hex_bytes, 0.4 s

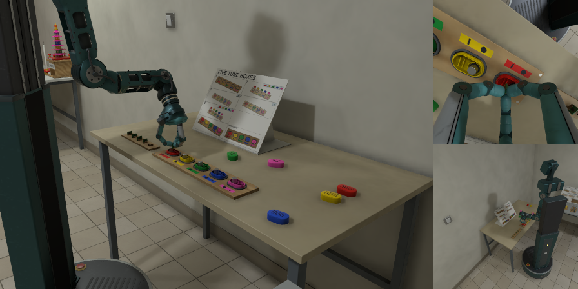R -155 455 1310, -1 100 2, -63 -2 78, 5, tips 0 -11 136, 9 5 136, -9 5 136. Base. Camera 495, 0 32 95, 100 0 0

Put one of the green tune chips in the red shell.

7FC7F589F7DF7E781BFE0800800800800800800800800800800800800
